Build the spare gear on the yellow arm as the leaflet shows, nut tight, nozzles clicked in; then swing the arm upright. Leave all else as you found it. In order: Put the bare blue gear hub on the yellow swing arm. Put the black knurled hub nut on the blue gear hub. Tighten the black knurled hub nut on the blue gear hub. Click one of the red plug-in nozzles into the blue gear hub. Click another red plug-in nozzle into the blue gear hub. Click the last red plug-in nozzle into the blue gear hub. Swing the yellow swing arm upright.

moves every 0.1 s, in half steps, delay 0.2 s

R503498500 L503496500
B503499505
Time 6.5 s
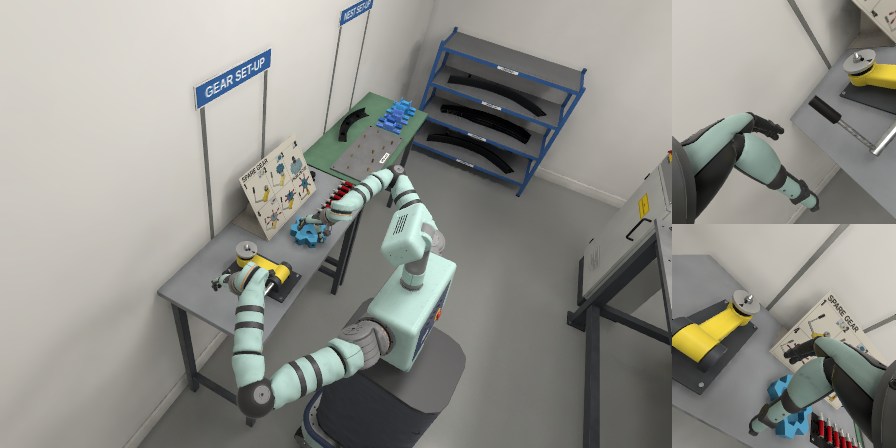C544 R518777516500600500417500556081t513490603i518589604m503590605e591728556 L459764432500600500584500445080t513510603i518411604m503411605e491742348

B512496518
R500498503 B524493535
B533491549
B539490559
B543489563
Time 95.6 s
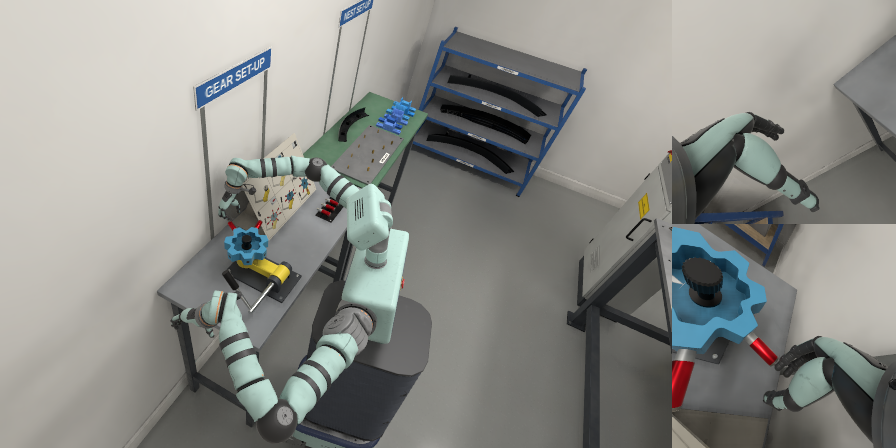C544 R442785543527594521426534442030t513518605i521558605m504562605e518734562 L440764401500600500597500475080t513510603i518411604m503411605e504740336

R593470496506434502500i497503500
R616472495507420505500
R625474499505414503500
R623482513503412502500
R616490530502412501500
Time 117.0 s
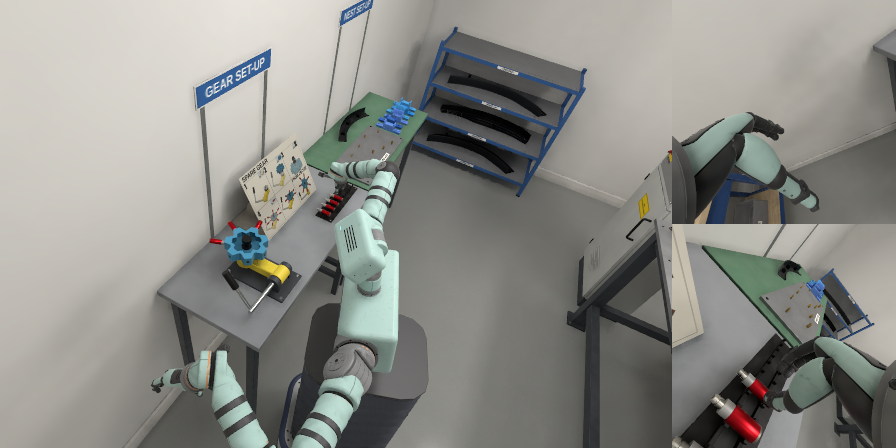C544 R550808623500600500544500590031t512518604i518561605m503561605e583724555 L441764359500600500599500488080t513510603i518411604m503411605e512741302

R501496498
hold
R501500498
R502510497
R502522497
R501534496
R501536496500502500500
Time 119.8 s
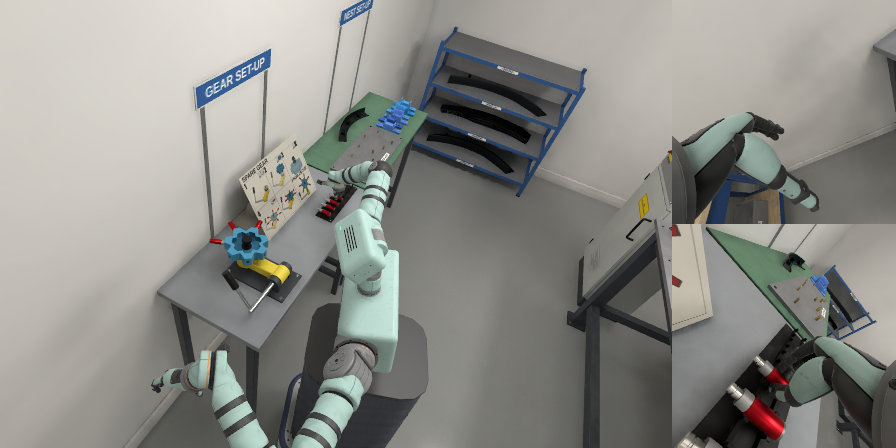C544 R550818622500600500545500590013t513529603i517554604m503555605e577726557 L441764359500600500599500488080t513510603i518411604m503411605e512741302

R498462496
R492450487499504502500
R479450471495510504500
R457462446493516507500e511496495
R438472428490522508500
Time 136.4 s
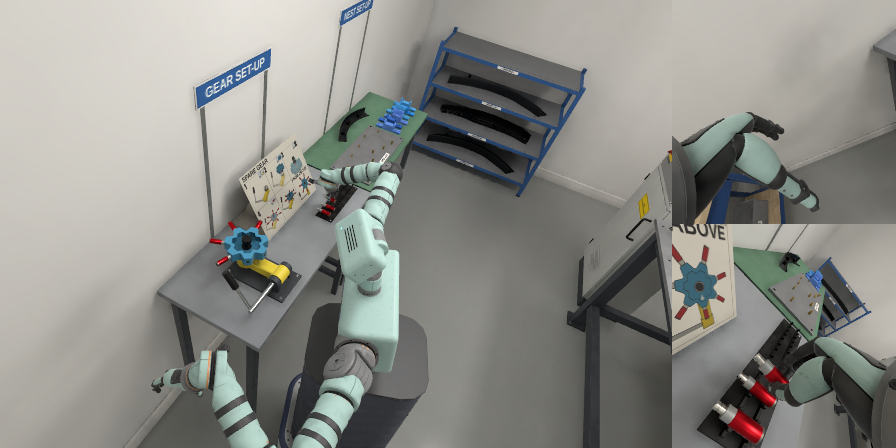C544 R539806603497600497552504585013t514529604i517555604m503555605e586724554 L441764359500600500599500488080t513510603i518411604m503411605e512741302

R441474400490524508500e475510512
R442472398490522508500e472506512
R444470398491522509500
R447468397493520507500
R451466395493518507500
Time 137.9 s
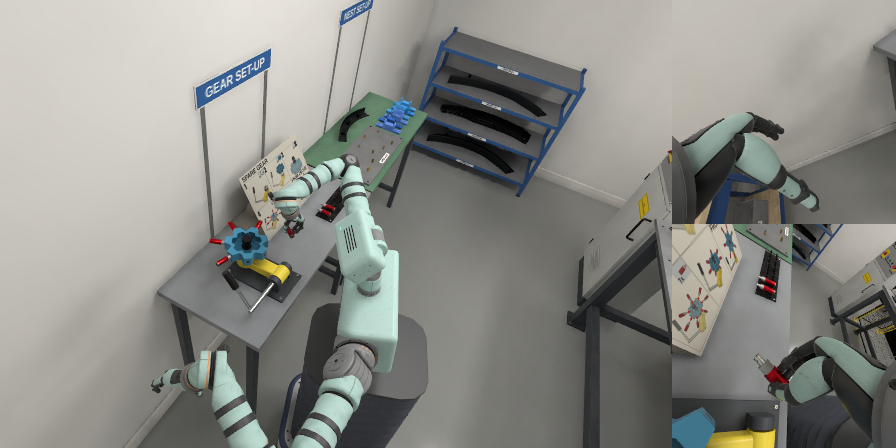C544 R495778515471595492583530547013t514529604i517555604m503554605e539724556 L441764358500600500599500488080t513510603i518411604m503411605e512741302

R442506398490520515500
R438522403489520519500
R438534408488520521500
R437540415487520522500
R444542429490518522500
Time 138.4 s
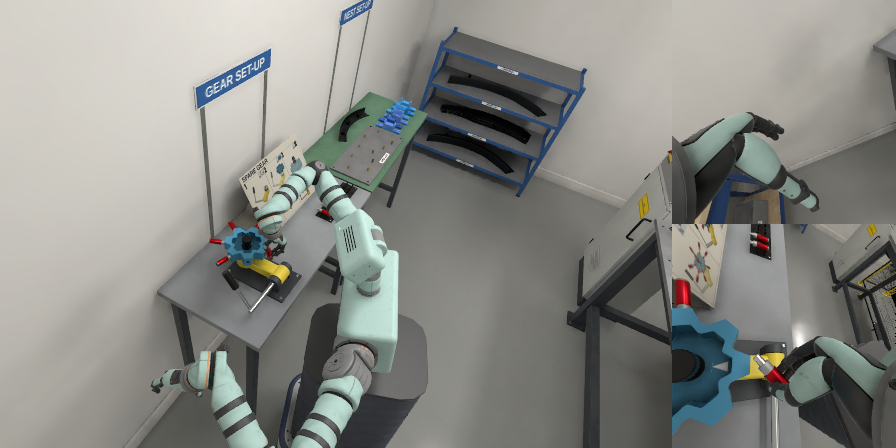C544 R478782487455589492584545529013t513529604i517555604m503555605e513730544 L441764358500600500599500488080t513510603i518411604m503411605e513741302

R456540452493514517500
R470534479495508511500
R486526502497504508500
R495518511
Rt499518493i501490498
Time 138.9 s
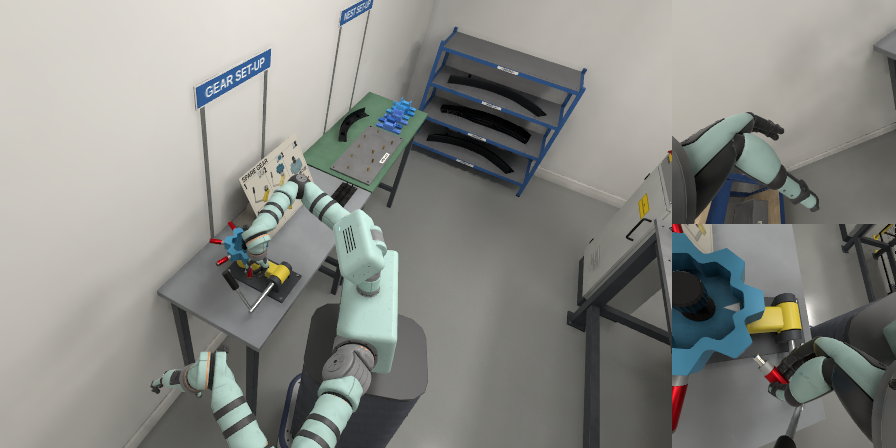C544 R467791476444583493581556518013t513529604i517555604m503555605e503738538 L441764358500600500599500488080t513510603i518411604m503411605e513741302

R502500504t499514495i501493498m500493497
hold
R503498500i500494498m500492497
hold
hold
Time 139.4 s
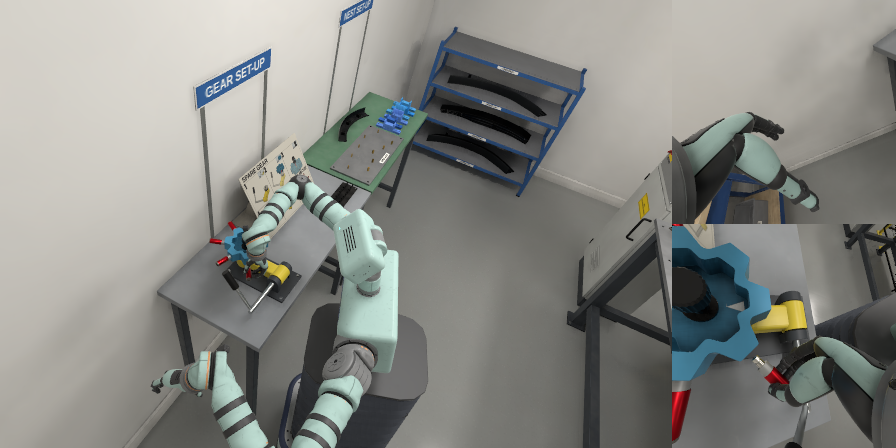C544 R466793478443582493580557517014t512529604i518555605m503555605e504740539 L441764358500600500599500488080t513510603i518411604m503411605e513741302

R503498502
hold
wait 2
R504496505496500499500
R503496509493498500500
R501496513
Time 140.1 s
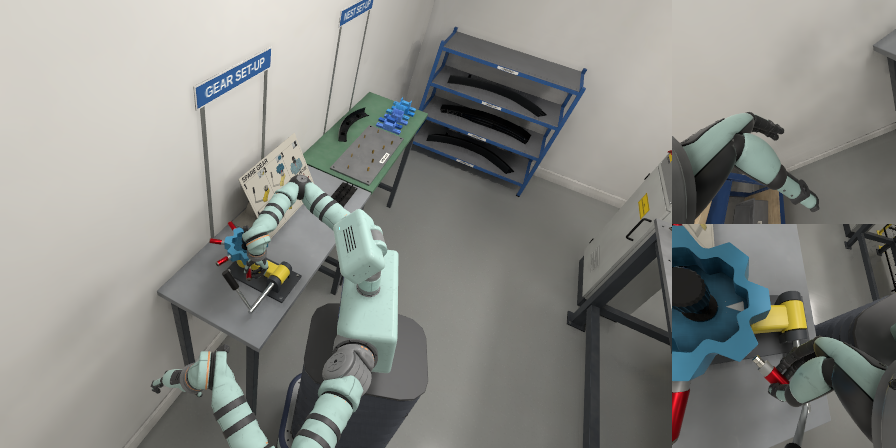C544 R467793478443582493580557517014t512529604i518555605m503555605e504740539 L441764358500600500599500488080t513510603i518411604m503411605e513741302

R500496514
R499496516
R499498516
R500498514
R500498514t503517493i500492498m501491496
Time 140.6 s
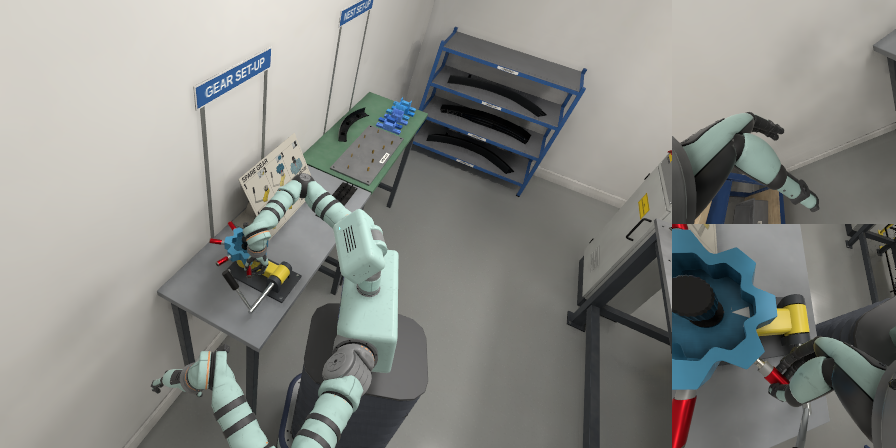C544 R466793481443582489580558516014t512529604i518555605m503555605e507740542 L441764358500600500599500488080t513510603i518411604m503411605e513741302

Rt505519492i499491497m501490496
Rt506521491i499489497
Rm500489496
Rt506521491
Rt505516494i500492498m501492497
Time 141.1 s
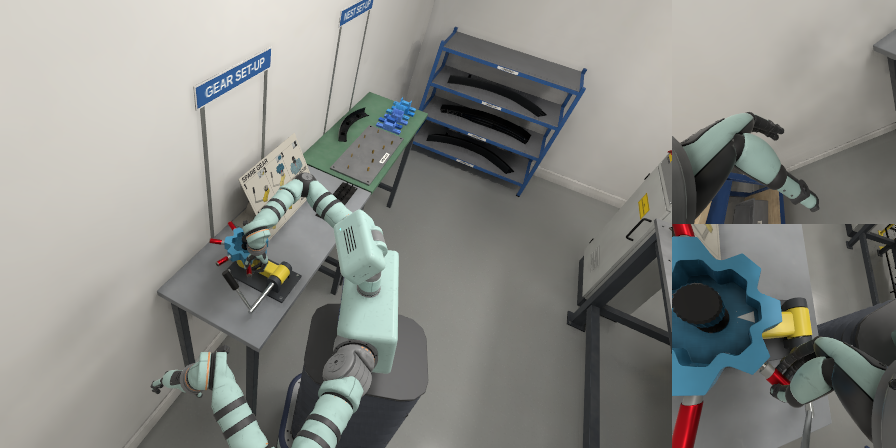C544 R466793482443582489580558516014t510529603i518555604m503555605e508740543 L441764358500600500599500488080t513510603i518411604m503411605e513741302

R503498502t502506498i500497499m501497499
R503498500t500499500i500501500m501501500
hold
R503498500t500499500i500502500m500502500
R504498498t500498500i500502500m500502500
R503496495t500493500i500506500m500506500
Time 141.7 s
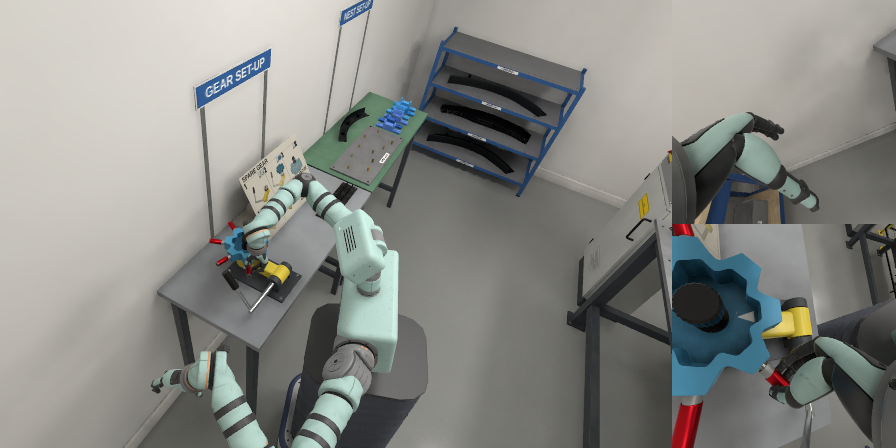C544 R466793482443582490580557516017t510527604i518556605m503557605e508740543 L441764358500600500599500488080t513510603i518411604m503411605e513741302

R505496486t501492500m500505500
R507498476t502493501i500503501m500502500
R509498462498500499500i500500501
R508496454t502498500i500499500
R497492462
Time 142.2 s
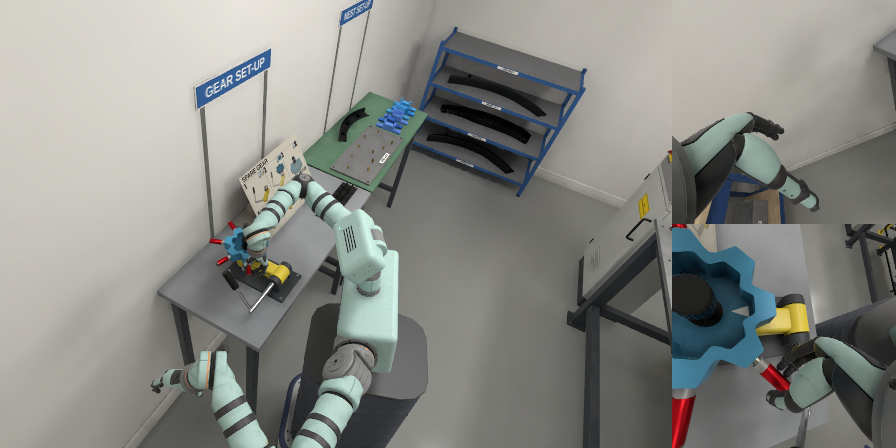C544 R467793479443582490580557516030t511520604i518562605m503562605e506740541 L441764358500600500599500488080t513510603i518411604m503411605e513741302

R487488476t501500500
R483488493
R482490505
R488492514
R497492518
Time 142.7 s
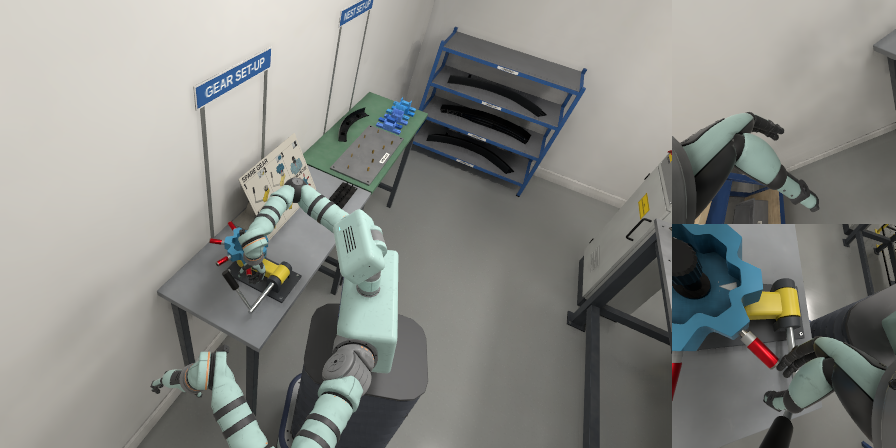C544 R464791471444582489581557516031t513518604i518561605m503561605e500740534 L441764358500600500599500488080t513510603i518411604m503411605e513741302

R499492519
R498494523
R497498525
R497500525i502499500
R497500522
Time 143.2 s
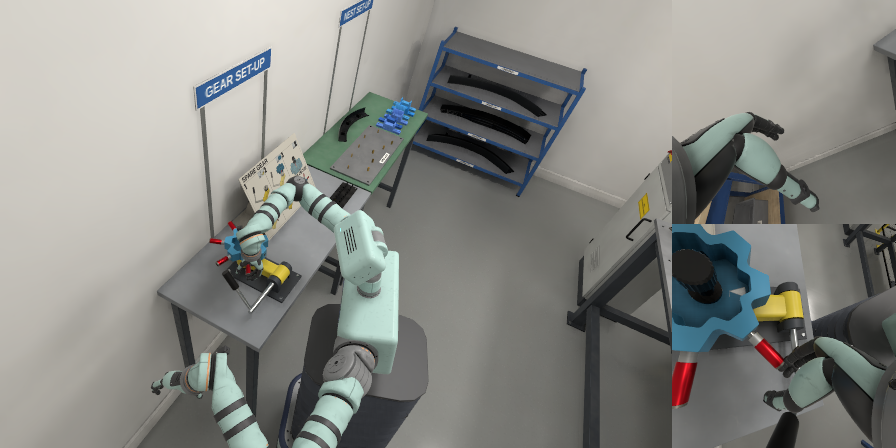C544 R463789473444582489581557515031t513518604i515562605m503561605e502739536 L442764357500600500599500488080t513510603i518411604m503411605e513741302

Ri504498500
hold
hold
R502498504i505497501
R503494495i506496501
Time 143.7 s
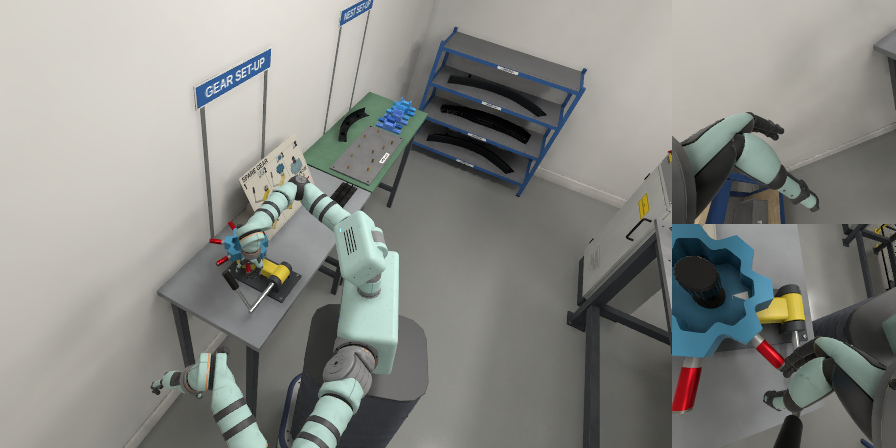C544 R462789474444582489581557515032t513518604i514563605m503561605e503739537 L441764357500600500599500488080t513510603i518411604m503411605e512741302

R504482488i505496500
R506468487i504496499
R518464503501494498500
R529468525500492497500i499501500
R546480556501488496500i497502500
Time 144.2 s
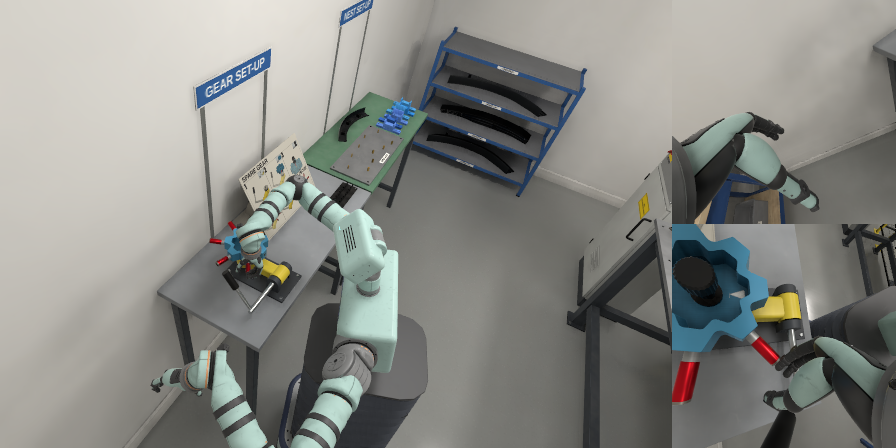C544 R463786472444582489581557515030t513518604i520559605m503561605e501737535 L441764359500600500599500488080t513510603i518411604m503411605e512741302

R560492581501484491500i497502500
R568500594502482490500
R571502598504480488500
R571502598505480486500
R568502599505480486500
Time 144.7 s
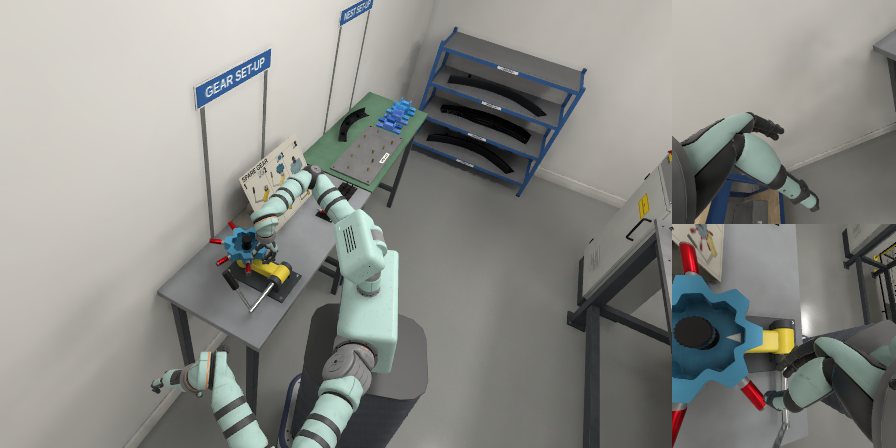C544 R476782488450585483581553526031t513518604i518560605m503561605e517732548 L441764358500600500599500488080t513510603i518411604m503411605e513741302

R567504600506480487500
R564508603508480486500
R562510604509478484500
R557512603511478484500
R556514605513478485500
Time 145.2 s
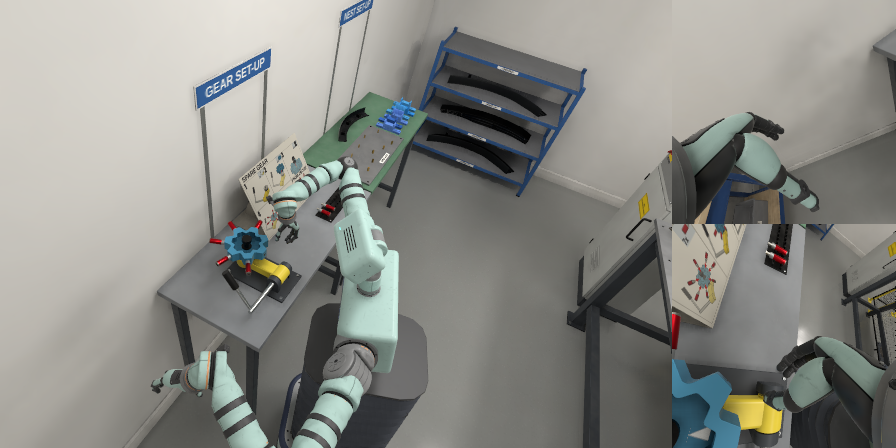C544 R494784516464591478580542544031t513518604i518561605m503561605e547727559 L441764358500600500599500488080t513510603i518411604m503411605e513741302

R553514605513478485500
R553516605513478485500
R555518607515478486500
R555516607514478488500e552492488
R556516605512478489500
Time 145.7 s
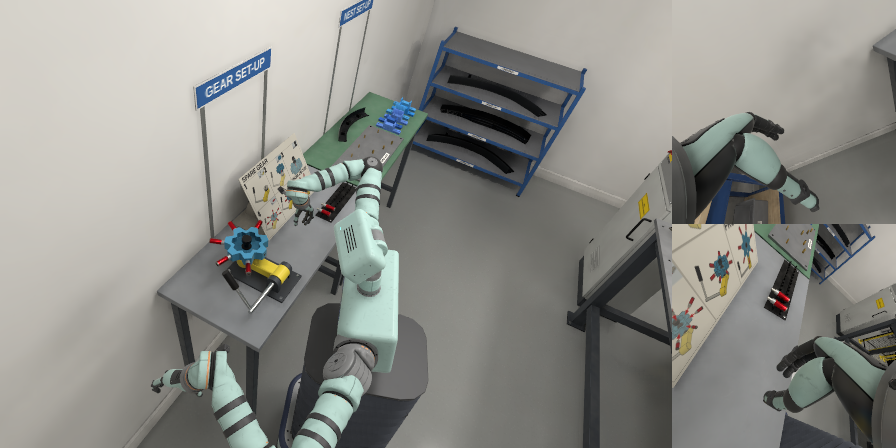C544 R511789548483597482572525565031t513518604i518561605m503561605e572723557 L441764358500600500599500488080t513510603i518411604m503411605e512741302

R557518603514480490500
R559518604516480491500
R559516604513480495500
R559516604512482494500e529496486
R558516602512482494500e521502490
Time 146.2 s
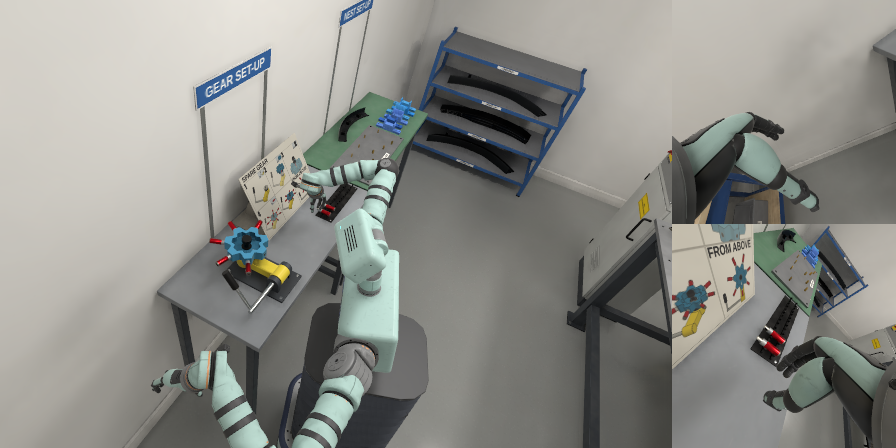C544 R526795577495599491559511580031t513518604i518561605m503561605e584720553 L441764359500600500599500488080t513510603i518411604m503411605e512741302

R556518595512482496500e516502494
R546532574509486497500
R533544550507490497500
R518542527
R506530509
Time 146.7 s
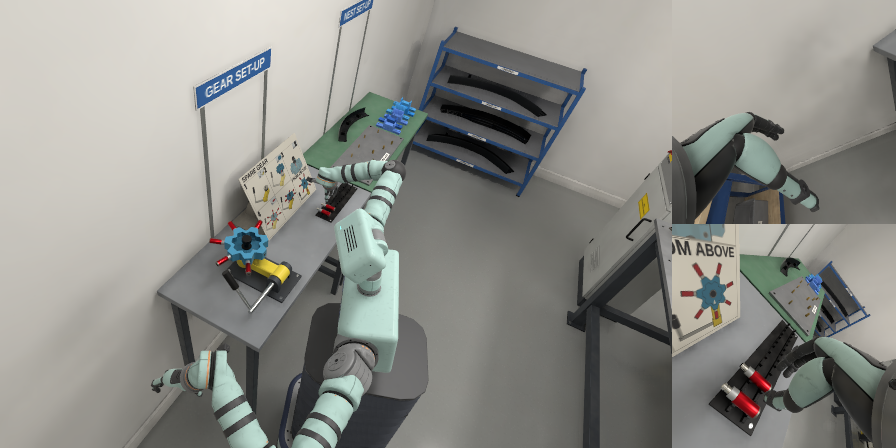C544 R540802601500600498546502589031t513518604i518561605m503561605e586721552 L441764359500600500599500488080t513510603i518411604m503411605e512741302

R502516501
hold
R503498500502500501500
hold
hold
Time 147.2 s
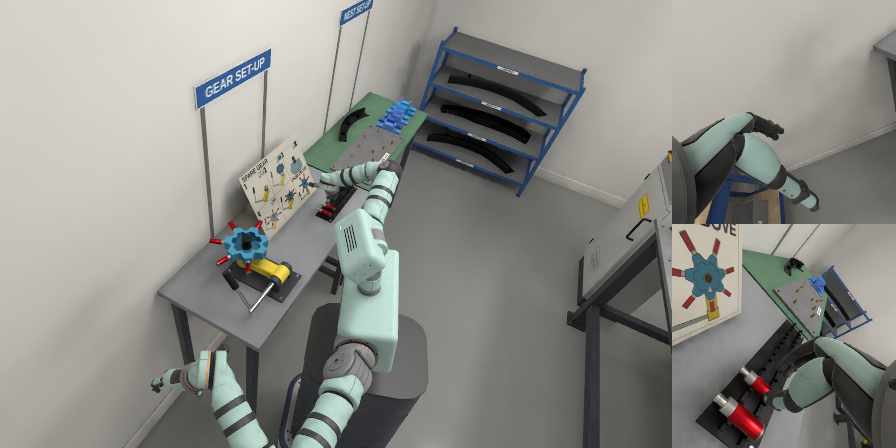C544 R541808604500600499545501589031t513518604i518561605m503561605e584722553 L441764359500600500599500488080t513510603i518411604m503411605e512741302

hold
hold
R501496498
R500496497
hold
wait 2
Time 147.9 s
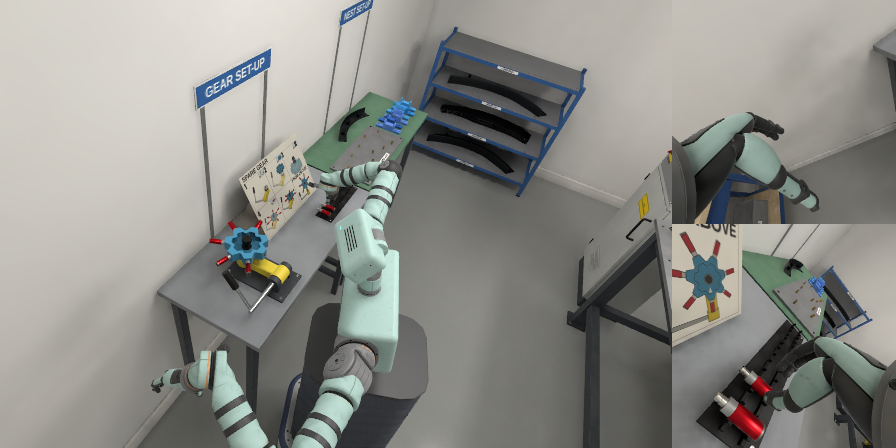C544 R540808604500600500545500589031t513518604i518561605m503561605e584722553 L441764359500600500599500488080t513510603i518411604m503411605e512741302

R503506500
R503518500
R503530500
R503536500
R502532497
R502520497
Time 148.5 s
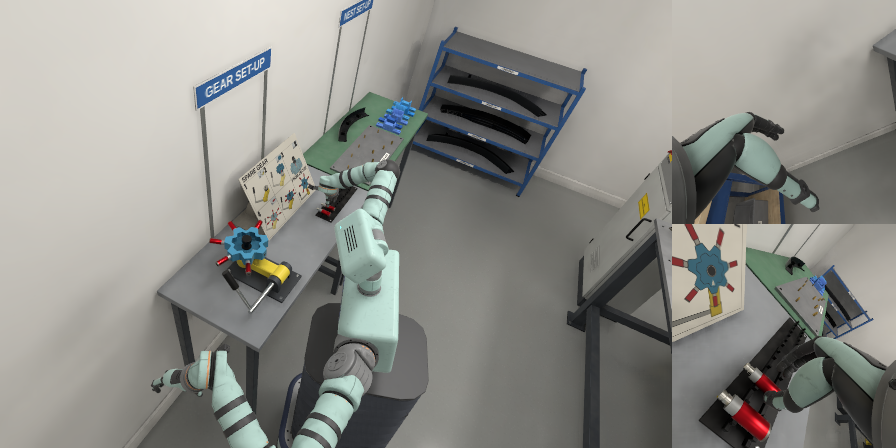C544 R541814604500600500545500589031t513518604i518561605m503561605e580723555 L441764359500600500599500488080t513510603i518411604m503411605e512741302

R501508498
hold
hold
Rt500503500i500498500m500497500
Rt500505500i500496500m500495500
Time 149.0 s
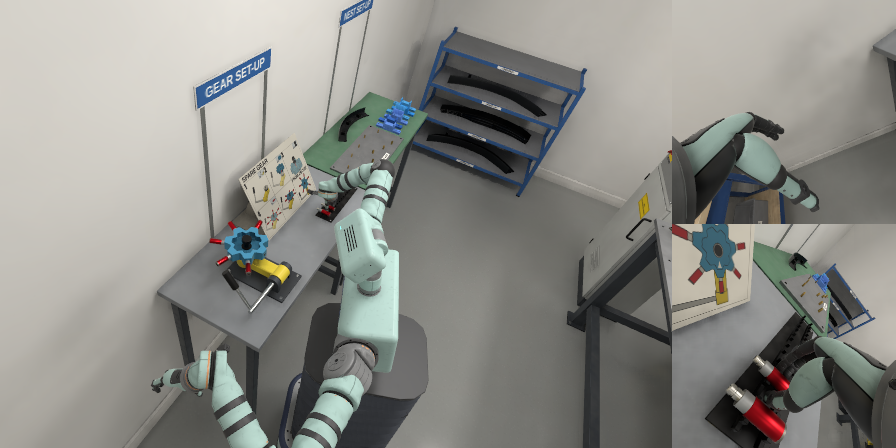C544 R541818604500600500545500589031t513518604i518561605m503561605e579724556 L441764359500600500599500488080t513510603i518411604m503411605e512741302

Rt500505500i500496500m500495500
Rt500505500i500496500m500495500
Rt500504500i500501500m500495500
Rt500504500i500501500m500495500
Rt500504500m500497500
Rt501508498i500493499m500497499
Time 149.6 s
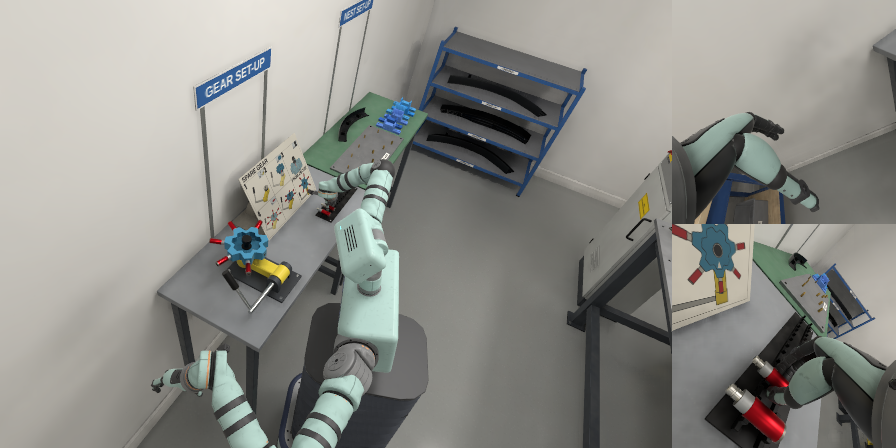C544 R541818604500600500545500589019t513524605i518557605m503554605e579724556 L441764359500600500599500488080t513510603i518411604m503411605e512741302

Rt502517494i500487497m500494497
Rt502524490i499483495m500490495
R501496498t502519492i500488496m501491496
R500482500t502520491i500489496m501490496
R498466499t501517493i500491497m501492496
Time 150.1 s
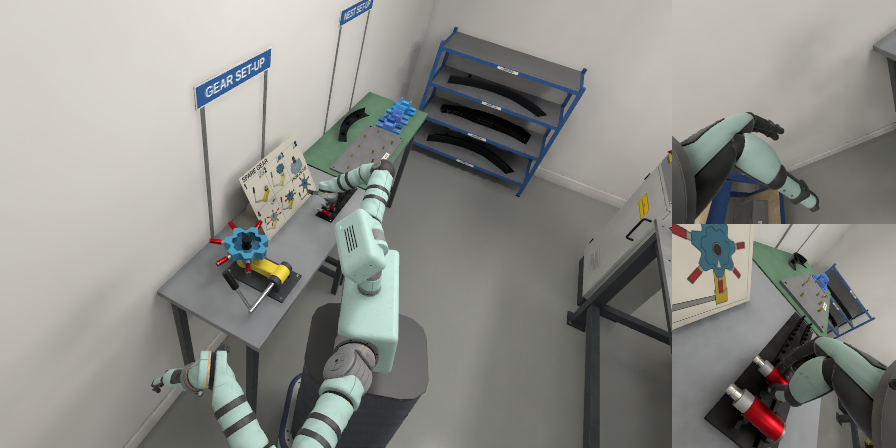C544 R541818604500600500545500589013t513528604i517553605m503553605e579724556 L441764359500600500599500488080t513510603i518411604m503411605e512741302

R495452487t501519492i500489496m500491496e529492486
R490446469499500502500e533492484
R476454437496498502500t501521492i500488496e524490487
R464464409493498503500t501521491m500490496e510490492
R455470393492498501500e498494499
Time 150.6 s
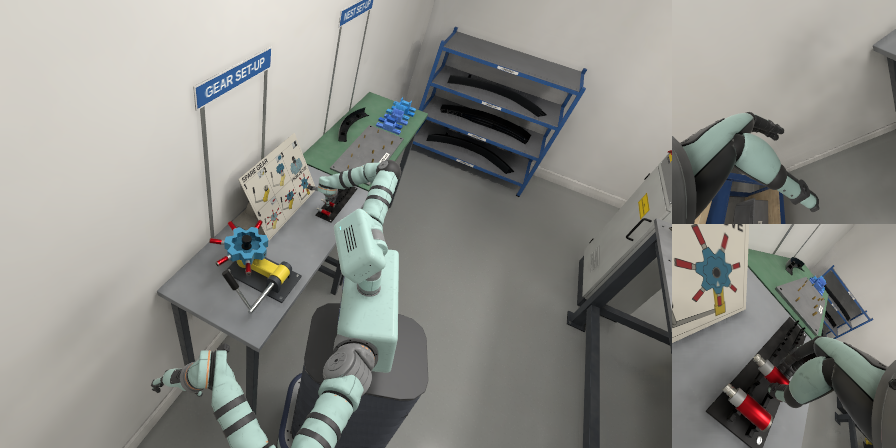C544 R538808599499600499545501589013t514528604i518553605m504553605e586721553 L441764359500600500599500488080t513510603i518411604m503411605e512741302

R451472388493498500500e487500505
R447474387494500498500e468506514
R444476388495502497500e448512522
R442480387497504493500
R440484387499504492500
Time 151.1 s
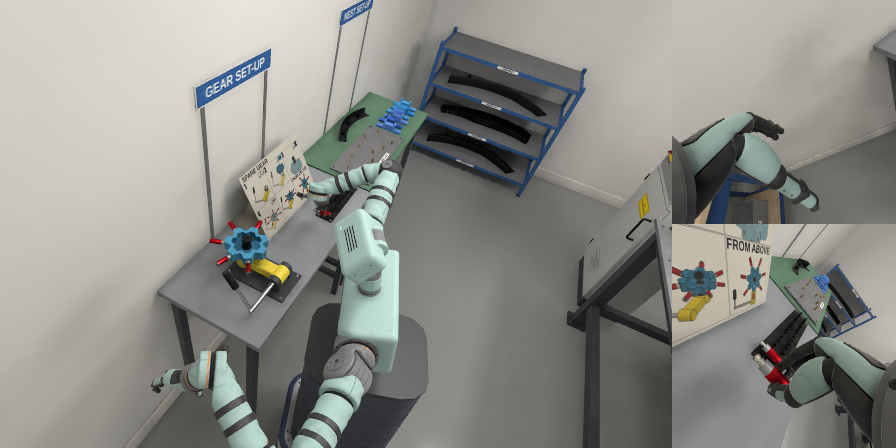C544 R527801572499600495544505590013t514528604i518554605m503553605e583721553 L441764358500600500599500488080t513510603i518411604m503411605e512741302

R439484389500506493500
R439484389500506493500
R441484386501504496500
R448484383e365524487
R454482380498500503500e369500465
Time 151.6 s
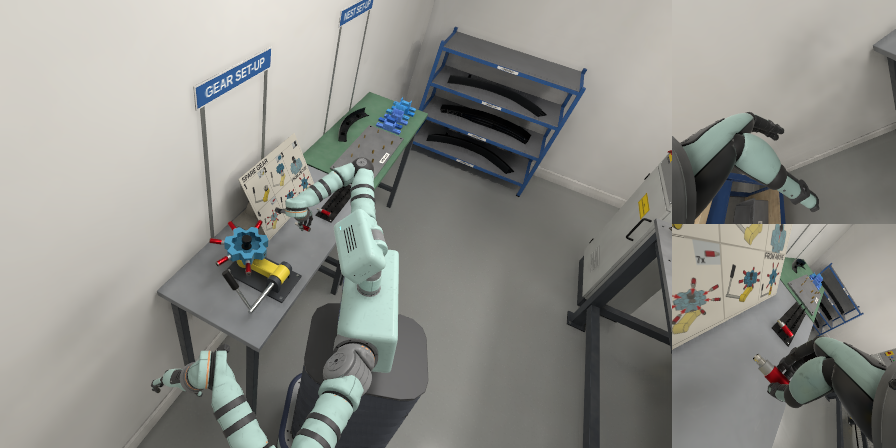C544 R509796538505600495548502588013t514528603i518554605m503553605e548731560 L441764359500600500599500488080t513510603i518411604m503411605e512741302

R457478380497500508500e378488454
R461476380498498510500e385494444
R467478387496496512500e397496441
R471488409496496509500e420500447
R471496436497498508500
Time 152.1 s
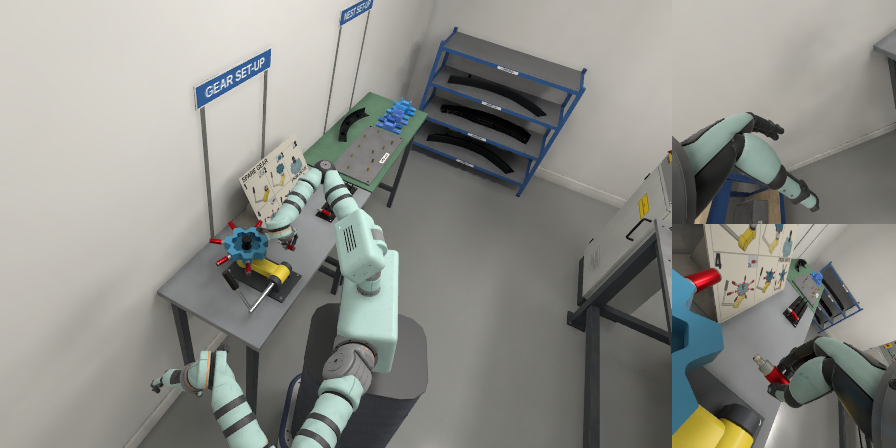C544 R496791506499600495547505588013t514528603i518554605m503553605e516730547 L441764358500600500599500488080t513510603i518411604m503411605e513740302

R476508468497498505500
R480516493
R489512502499500502500
Rt500520492m501490495
R502498501499500502500
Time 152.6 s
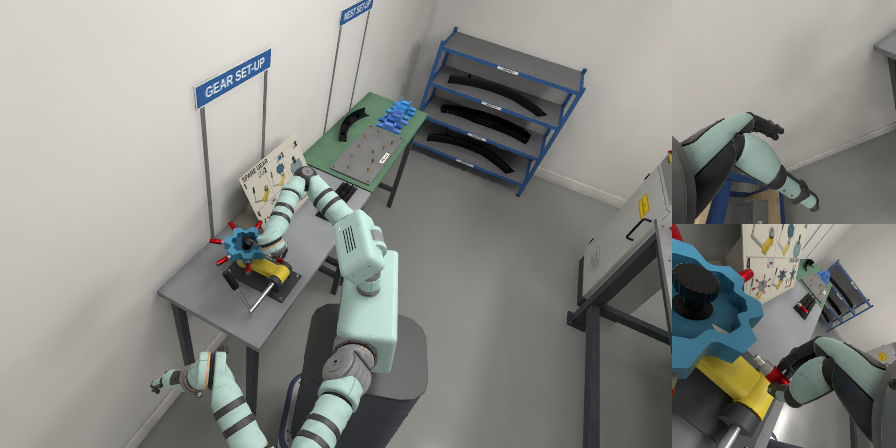C544 R489792494495600494545508589013t514528603i518554605m503553605e508732540 L441764358500600500599500488080t513510603i518411604m503411605e513741302

hold
hold
R500500503498498499500
R497502505500496497500
R493500507500496497500
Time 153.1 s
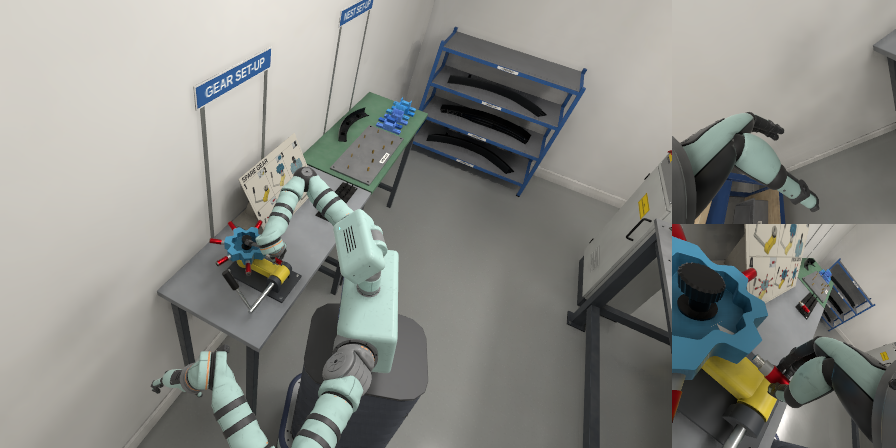C544 R489793494494600493545509589013t513528604i518554605m504553605e508732541 L441764358500600500599500488080t513510603i518411604m503411605e513741302

R490498508
R490498508
R490498508
R490496508
R491498506
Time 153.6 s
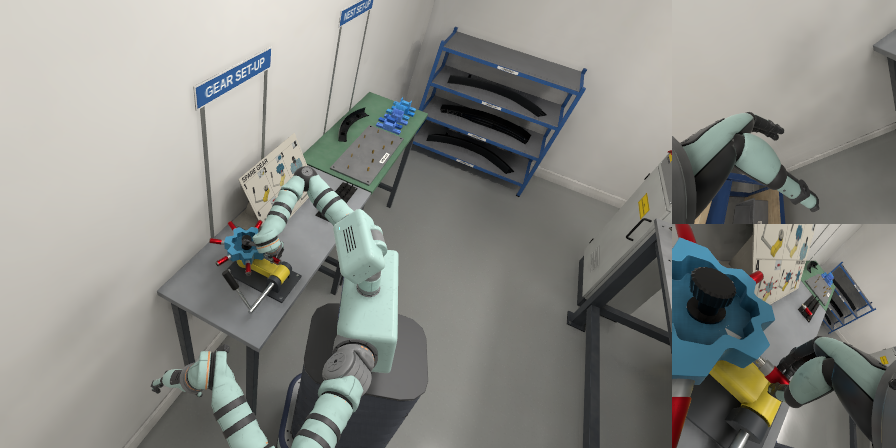C544 R486793496496600493543508590013t513528604i518554605m504553605e508731541 L441764358500600500599500488080t513510603i518411604m503411605e513741302

R492498504
hold
hold
hold
R499498502t501510497i499493498m500494498
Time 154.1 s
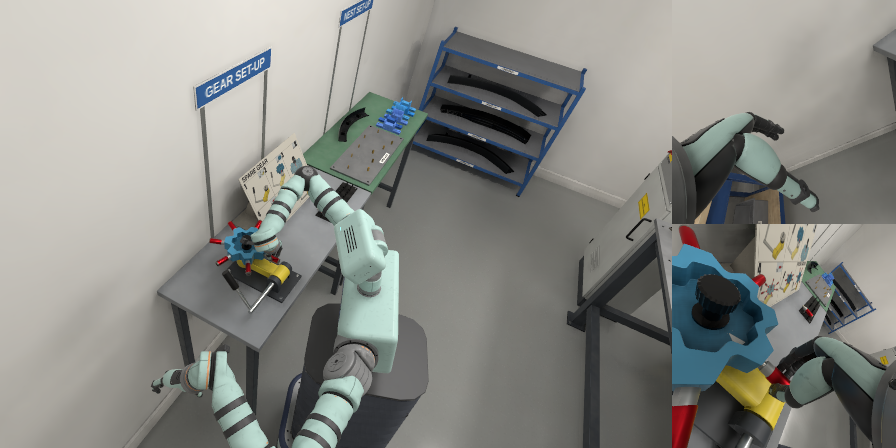C544 R485793497496600493543508590013t512528603i518554605m504554605e508731541 L441764358500600500599500488080t513510603i518411604m503411605e512741302

R500498500t499500500i500499500m500499500
R503498500t500499500i500501500m500501500
Rt500499500i501502500m500502500
R506498499t500499500i500502500m500502500
R508498499t500498500i500503500m500503500
R516498494t501492500i500506500m500505500
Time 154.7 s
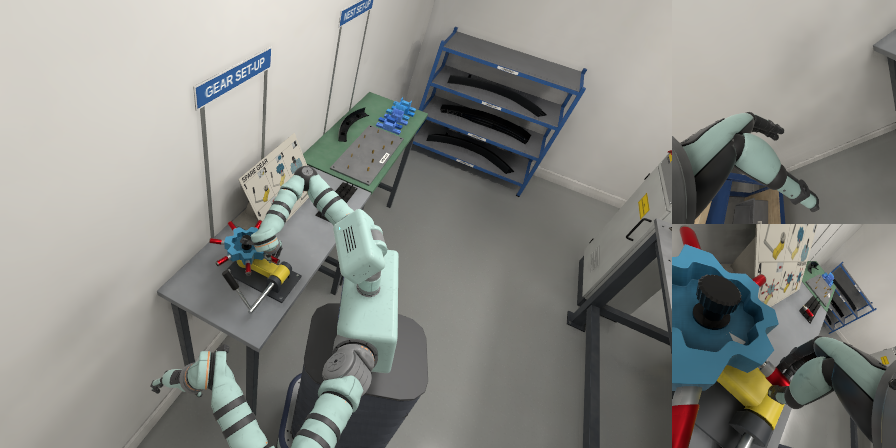C544 R485793497496600493543509590017t511526604i518556605m503555605e508731541 L441764358500600500599500488080t513510603i518411604m503411605e513741302

R525498488500502500500i500505500
R537498482500504500500i500502500
R543496476498504499500
R529498472
R508500471t500499501
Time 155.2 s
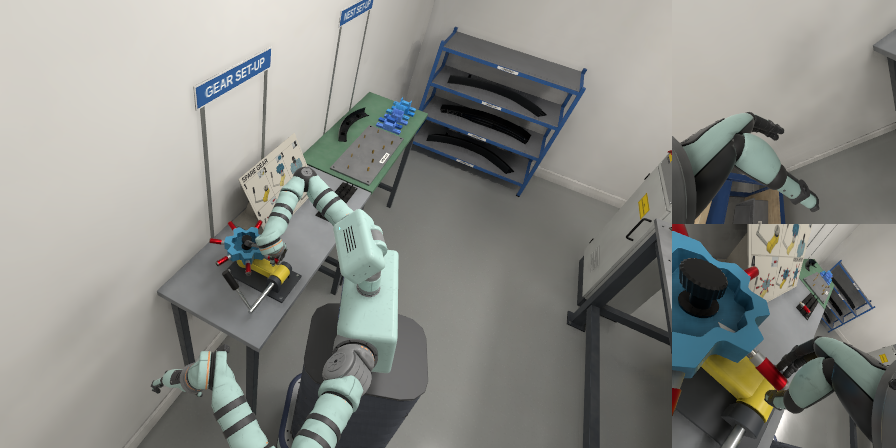C544 R491793493495600493545508589030t512518604i518561605m503561605e507733540 L441764358500600500599500488080t513510603i518411604m503411605e513741302

R492498477
R486498485
R486496495
R487494505
R486494510
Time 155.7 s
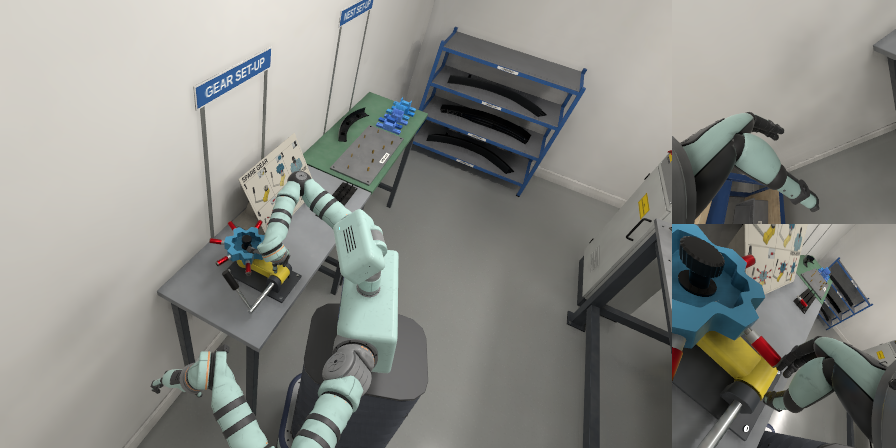C544 R492793487496600493545508589031t512517605i518561605m503561605e503734536 L441764358500600500599500488080t513510603i518411604m503411605e513741302

R482494512
R479496512
R479500512i502500501
hold
R490500508499498502500i504498500
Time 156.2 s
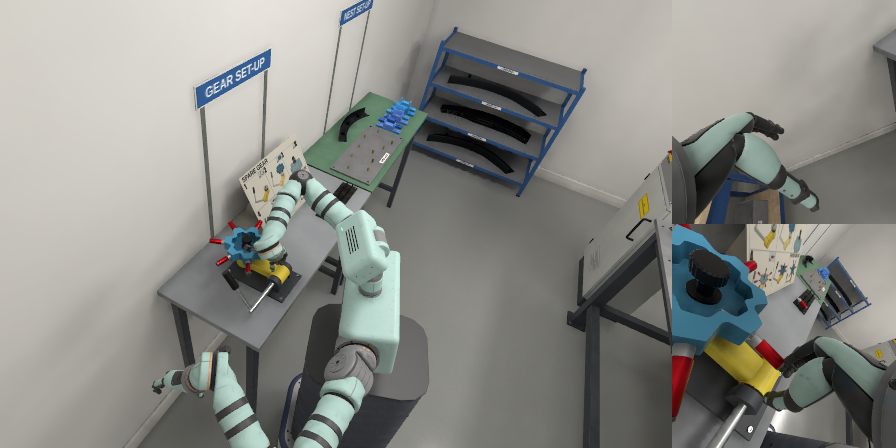C544 R489792488496600493546508588032t512517605i515562605m503561605e503732536 L442764358500600500599500488080t513510603i518411604m503411605e512741302

hold
Ri505497500
R491500506i506497500
R499498502
R508494499i506496500
R513480495
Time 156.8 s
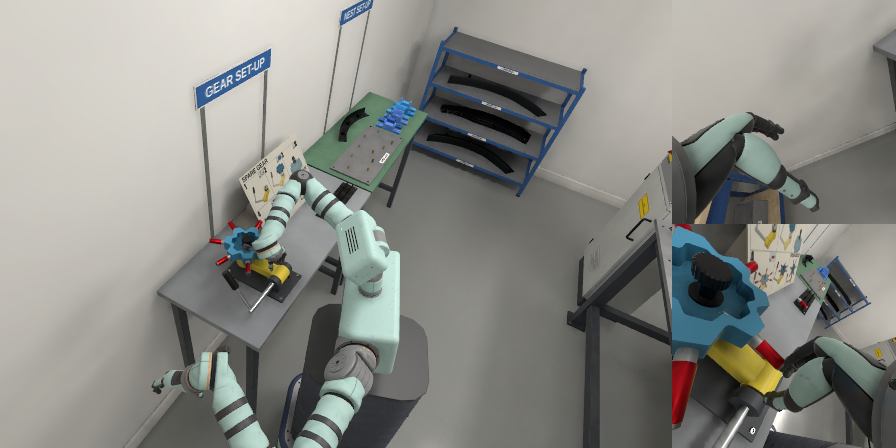C544 R489792488496600492547508588032t512517605i515563605m503561605e503732536 L442764358500600500599500488080t513510603i518411604m503411605e512741302

R517466497i504496499
R522464513500500500500i502498499
R525470537498502499500i498501500
R530482572497504498500i497503501
R535494600496506495500
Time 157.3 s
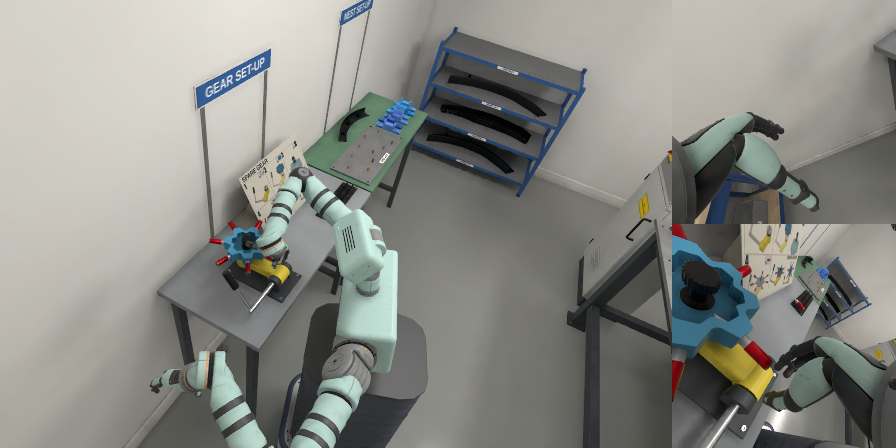C544 R491787489496600492546509588030t512517605i521558605m503561605e506729538 L441764358500600500599500488080t513510603i518411604m503411605e512741302

R539500612496508495500
R541502616498508496500i499500500
R542506615500506497500
R544510611504504498500
R544512611508502499500
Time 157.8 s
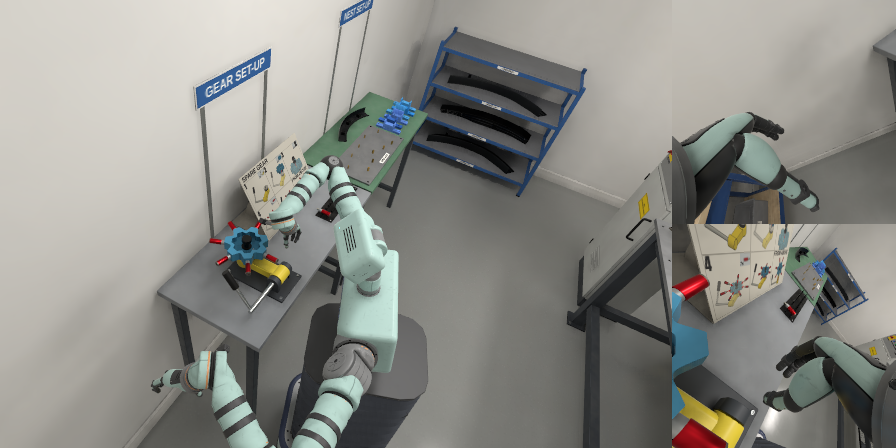C544 R501785515498599488552511585032t512517605i518561606m503561605e534725555 L441764359500600500599500488080t513510603i518411604m503411605e513741302

R544516611510500500500
R547520611513498499500
R548522609514498500500
R548520609512498501500
R551520609512496501500
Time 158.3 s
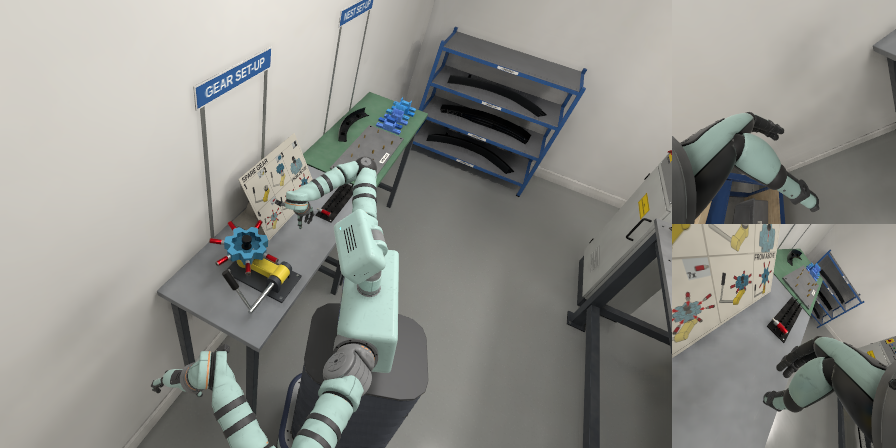C544 R512790546500600493553506584032t512517605i518561606m503561605e564726559 L441764358500600500599500488080t513510603i518411604m503411605e513741302

R554518608509494501500
R557518608504492501500
R558516606503492500500e553504481
R555518599503492500500e542510485
R546530578503492500500
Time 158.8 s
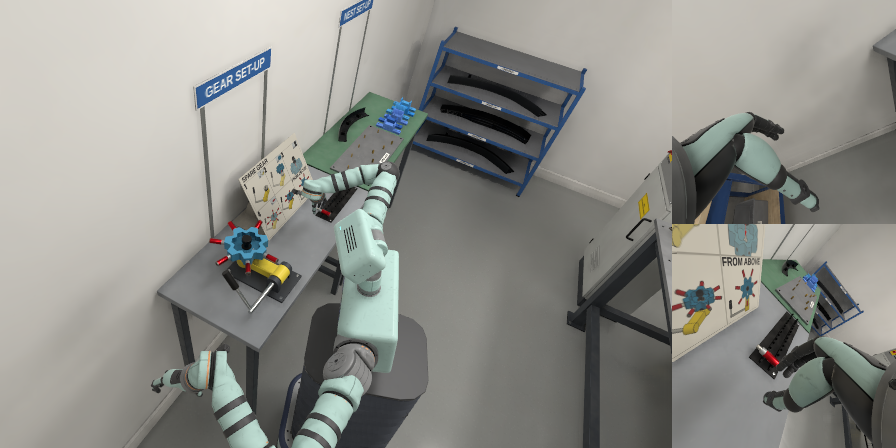C544 R528797579499600499549501587032t512517605i518561606m503561605e587725553 L441764358500600500599500488080t513510603i518411604m503411605e512741302

R531542553502494501500
R517542529e484496506
R506532509
R502516501
hold
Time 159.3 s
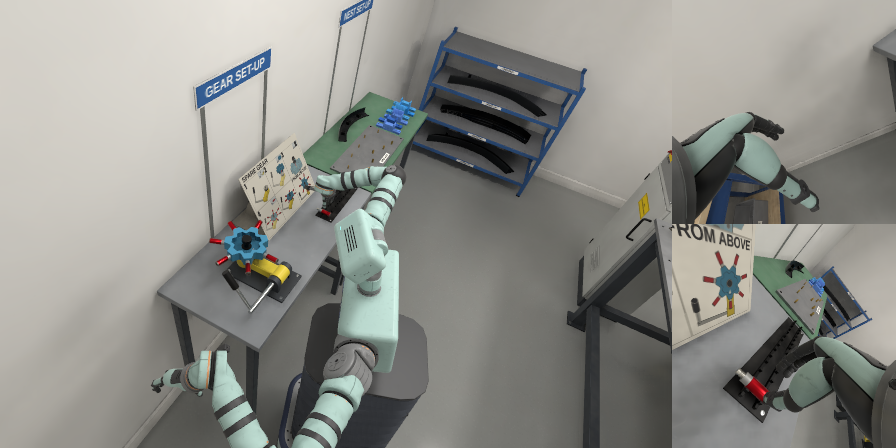C544 R536807594499600499545501589032t512517605i518561606m503561605e588726553 L441764359500600500599500488080t513510603i518411604m503411605e512741302

hold
R501506498
R501518498
R501532498500500497500
R500538500
